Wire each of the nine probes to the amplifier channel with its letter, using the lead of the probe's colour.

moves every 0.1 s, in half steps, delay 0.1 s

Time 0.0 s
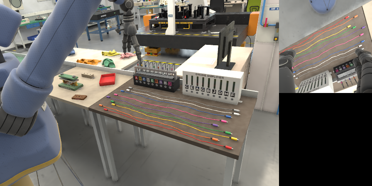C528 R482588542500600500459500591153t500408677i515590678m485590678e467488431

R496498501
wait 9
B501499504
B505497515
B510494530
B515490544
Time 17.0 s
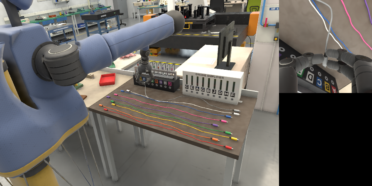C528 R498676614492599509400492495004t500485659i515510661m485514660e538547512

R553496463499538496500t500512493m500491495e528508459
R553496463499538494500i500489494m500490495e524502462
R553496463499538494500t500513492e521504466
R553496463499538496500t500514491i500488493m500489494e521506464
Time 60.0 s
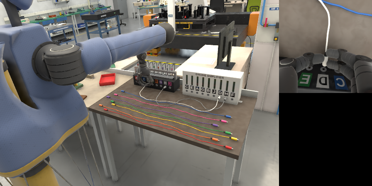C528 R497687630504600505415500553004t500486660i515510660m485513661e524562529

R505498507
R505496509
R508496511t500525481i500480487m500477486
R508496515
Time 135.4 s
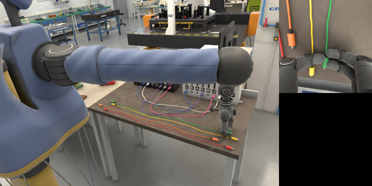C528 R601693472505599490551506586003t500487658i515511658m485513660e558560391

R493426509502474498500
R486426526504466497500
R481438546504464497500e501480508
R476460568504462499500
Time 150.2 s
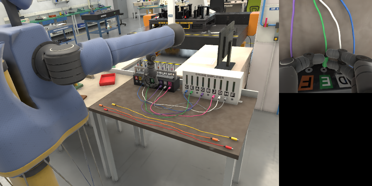C528 R506687625490599510416486553003t500486659i515510660m485514661e535562516

R506498511t500521485i500484490m500480489
R508496513
R509496517
R509496519t500522484i500483489m500479488
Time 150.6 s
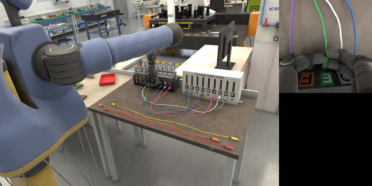C528 R507688626490599510417486553003t500486659i515510660m485513661e533562518

hold
Rt500523483i500482488m500479487
hold
hold
R501496506t500524482i500481488m500477487
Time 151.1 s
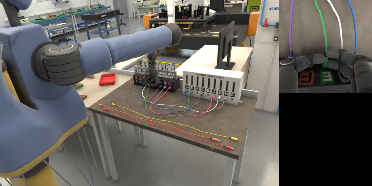C528 R508687627490599510417486553003t500486659i515510660m485513661e533562519

R496496501m500478487
Rt500518487i500487491m500483490
R496494501t500506495i500498497m500495496
Rt500496499i500506500m500503499
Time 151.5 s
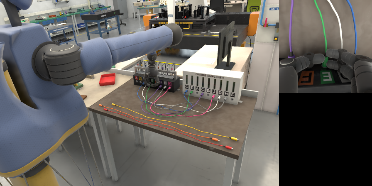C528 R507687627490599510417486553003t500486659i515510660m485513661e533562518

R496494501t500495499i500507500m500504499
Rt500494500i500507501m500504500
Rt500497500i500504500m500503500
R496494499t500497500i500504500m500503500
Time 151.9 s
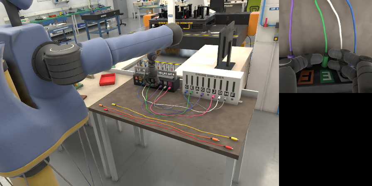C528 R507687627490599510416486553014t500481658i515517660m485517660e534562518

R493478495500498500500t500497500i500504500m500504500
R488458488500494498500i500503500
R474440474500484498500
R460434462499472496500e508450487
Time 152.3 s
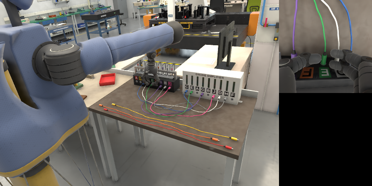C528 R505680624490599510414487548020t500478658i515521660m485521660e535557516

R449452457499466496500e506458489
R441476461499462496500e500472498
R438496465499462496500e495484505
R440500469499464496500
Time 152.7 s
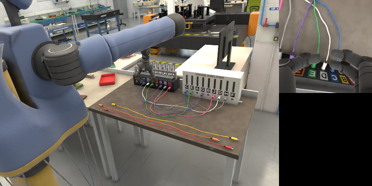C528 R494674616491599508403490524021t500478658i515521660m485521660e536549514

R440500467500462498500
R440498467502462498500
R440500467501462496500
R438500467501464496500
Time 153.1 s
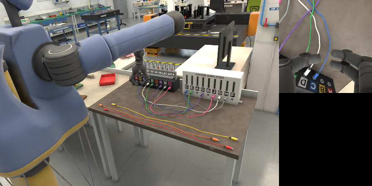C528 R482674609492599507400492496021t500478658i515521660m485521660e535546515

R440500469502464498500e490488512
R442502469502462498500
R440500469502462498500
R438500467502462498500
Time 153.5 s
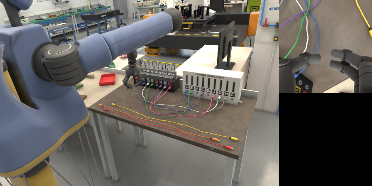C528 R471675603492599506404494472021t500478658i515521660m485521660e534544516

R440500469502464498500
R438502467504462497500
R440502469504464499500
R438502467502464500500e486494516
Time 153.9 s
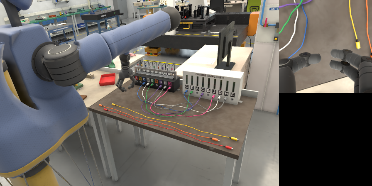C528 R457675595492599507417497444021t500478658i515521660m485521660e531542519

R434506464502462500500e485494519
R425510461504462499500e483502521
R418518456504464499500e480512525
R416522454504468499500
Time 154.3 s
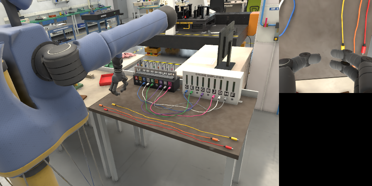C528 R442678587491599507435500424021t500478658i515521660m485521660e526542525

R427522461502474500500
R445518470500482500500
R469508483500492500500
R489502494
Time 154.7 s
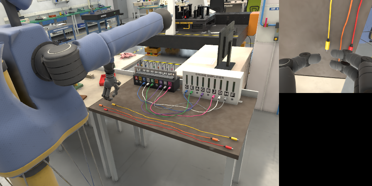C528 R431682581490599507446501416021t500478658i515521660m485521660e522544529

hold
hold
hold
hold
hold
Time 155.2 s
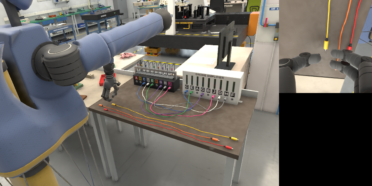C528 R431682580490599507446501416021t500478658i515521660m485521660e522545530

R498500500
hold
hold
hold
R505514493500498498500t500502500i500499500m500499500
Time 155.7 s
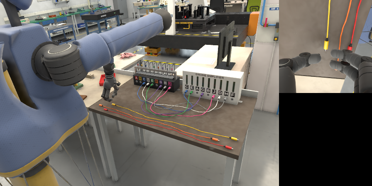C528 R431682581490599507446501416021t500478658i515521660m485521660e522545530

R514532488497498496500t500505499i500497499m500497499
R520550483497500496500t500502500i500499500m500499500e500530502
R518556483497500496500t500504499i500497499m500497499
R510546488497500496500t500498500i500500501m500499500
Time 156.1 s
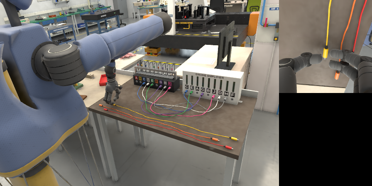C528 R435692578493600505447500415016t500481658i515519660m485519660e523550530

R501530496t500498500
R498514498t500497501
Rt500499501
hold
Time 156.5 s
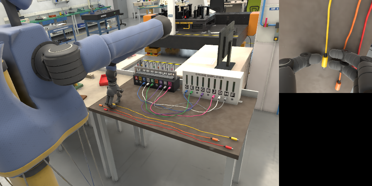C528 R435696577493600504447500415017t500479658i515518659m485519660e522553531

Rt500504500i500497501m500496500
Rt500505500i500496501m500495500
Rt500505500
Rt500504500i500496501m500495500
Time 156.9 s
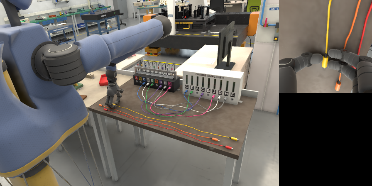C528 R436696577493600504447500415010t500483658i515515659m485515660e522553531

Rt500498500i500496501m500501500
Rt500499500i500501501m500499500
Rt500508495i500494497m500492496
Rt500518489i500488493m500485492
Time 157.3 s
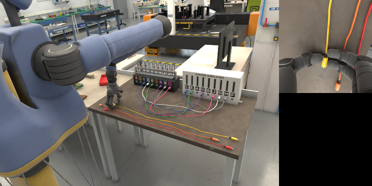C528 R436696577493600504447500415008t500484658i515513659m485514660e522553531

Rt500524484i500482490m500480488
Ri500482490
Rt500522485m500480489
Ri500482490
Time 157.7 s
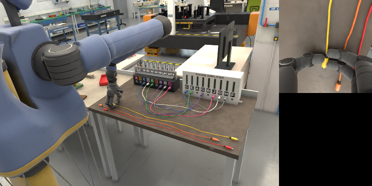C528 R436696577493600504447500415003t500486658i515511658m485512660e522554531

hold
R498496500t500522484m500480488
R498486500502502500500
R498468500502504500500
R498442502502516498500
R501424506502528498500e501450492
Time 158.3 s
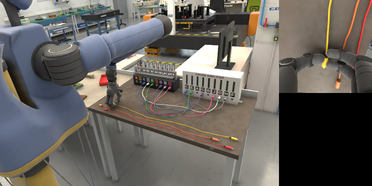C528 R436693577493600505446501416003t500486658i515511659m485512660e523552530

R511428519502534498500
R521440533501538496500
R531466546501540496500
R539484557501540496500
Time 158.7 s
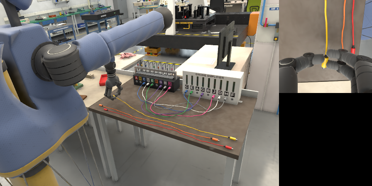C528 R439678582498600508425504434003t500486658i515511659m485512660e523541528

R542494562501538496500e491502509
R544496564503540493500e490502512
R544498564503540493500e484506517
R542498564501540494500
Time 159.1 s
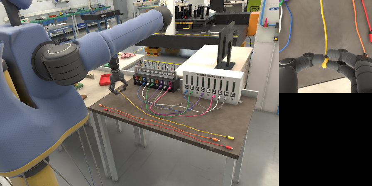C528 R449677596504600509409507459003t500486658i515511659m485512660e521542530

R542496564501538494500
R545498566501540494500
R547496566501540494500
R545496566501540494500e470510529
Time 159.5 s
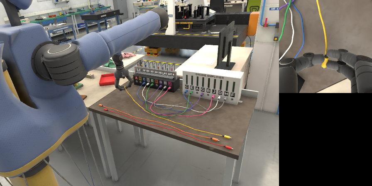C528 R458677608509599507402510483003t500486658i515511659m485512660e518543533

R542496564501540494500
R543496566501538492500
R543498566499538492500
R542502564499538494500e448508543
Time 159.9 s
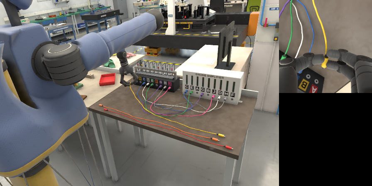C528 R469677624515599503402515515003t500486658i515511659m485512660e509547541

R542516562499538494500e442504543
R538530559501534494500e442522543
R527542544499526496500
R519542531499518496500
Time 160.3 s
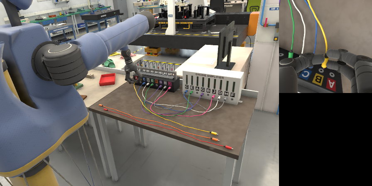C528 R478682636518598497410518540003t500486658i515511659m485512660e498551550

R508524515502510498500
hold
R498496498
hold
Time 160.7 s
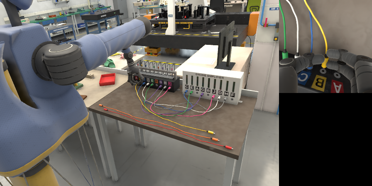C528 R480687639519598496413519546003t500486658i515511659m485512660e496554551

hold
R503502508498498500500
R508506513496498501500
R508504515
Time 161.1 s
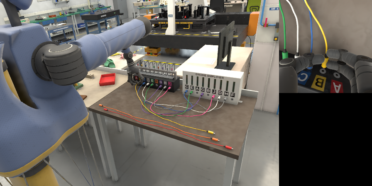C528 R481687640519598495413519545003t500486658i515511659m485512660e495555552

R506500511
R505496509
R508498511
R510498515
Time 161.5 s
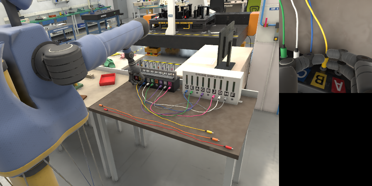C528 R482688643519598494413519545003t500486658i515511659m485512660e493556553

R511498517
R511498517
hold
hold
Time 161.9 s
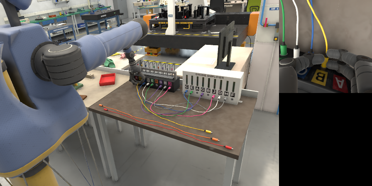C528 R483688644519598494413519545003t500486658i515512659m485512660e492557554

R501498504
R498498500
R498496498t500517489i500487493m500485492
Rt500505496i500497498m500496497
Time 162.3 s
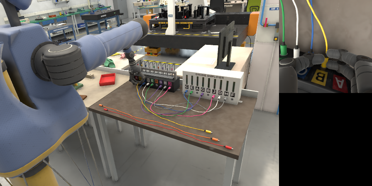C528 R483688644519598495413519545003t500486658i515511659m485512660e492557553

Rt500496500i500505501m500504500
Rt500495501i500506501m500505500
Rt500495501i500506501m500505500
Ri500503501
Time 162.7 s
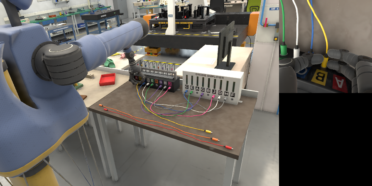C528 R483688644519598495413519545011t500483658i515516660m485516660e492556553

Rt500499500m500501500
R498496498i500499500
Rt500501500m500499500
R497496496
R497496496
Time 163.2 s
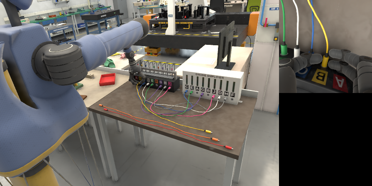C528 R483688644519598495413519545014t500481658i515517660m485518660e492556553

hold
hold
hold
R495476495500502500500t500496500i500504500m500504500
R494454485500506500500
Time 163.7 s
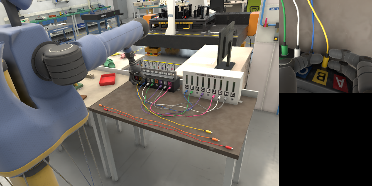C528 R483686643519598495413519545014t500481658i515517660m485518660e493555553

R500434460502516500500e533452477
R508432432502524502500e549430462
R528450411502528502500e568440445
R543476402502528502500e581472435
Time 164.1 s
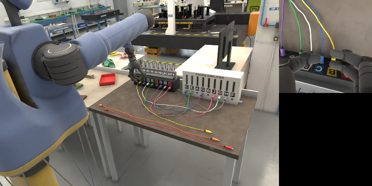C528 R486674631518598494420518558021t500478658i515521660m485521660e505542544

R553496401502528502500e586494428
R556498402501528504500
R556500402500526502500
R556498402502526502500
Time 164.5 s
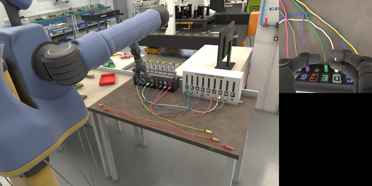C528 R498674610515599493433515573021t500478658i515521660m485521660e524540528

R555498400502526502500e572504416
R555498400502528502500e566500415
R554498405502528500500e560504416
R554500405502526500500e557506412
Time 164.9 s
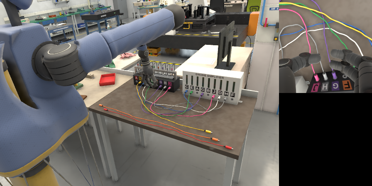C528 R510674590513599493449513585021t500478658i515521660m485521660e539540508

R556500404502526500500e554504406
R556500402502526500500e552506403
R554498403502526500500e547508401
R556496404502526500500e543508400
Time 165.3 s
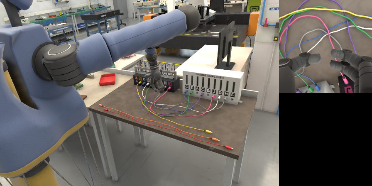C528 R523674569512599493466510594021t500478658i515521660m485521660e551540487

R554498405502526500500e537508401
R556498404502526498500e536508393
R556498404502526498500e530510394
R556500402502526500500e525508391
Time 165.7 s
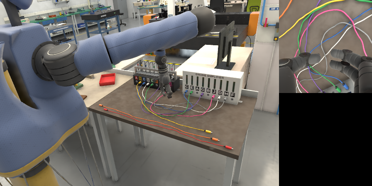C528 R535674549512599493485508599021t500478658i515521660m485521660e558541464

R556500402502526498500
R558498404502526498500
R556498404502526498500e512514393
R556498404502526498500e506512396
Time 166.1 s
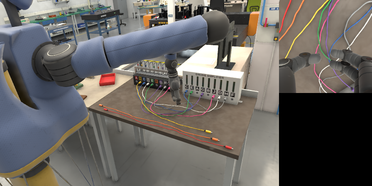C528 R548675528511599493504506600021t500478658i515521660m485521660e562543440

R556498404502526498500e502514394
R554498405502526498500e497516393
R556498404501526496500
R556500404501526496500
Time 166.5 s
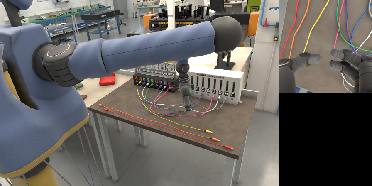C528 R561675508512599493523504597021t500478658i515521660m485521660e562546417

R556504402501528496500
R556508402501528496500
R556516402501528496500
R553520409501526496500
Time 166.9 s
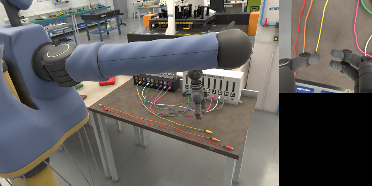C528 R572677490512599492540502591021t500478658i515521660m485521660e560550400

R543520424499522496500
R532516444500518498500
R514508474500510498500
R503500491
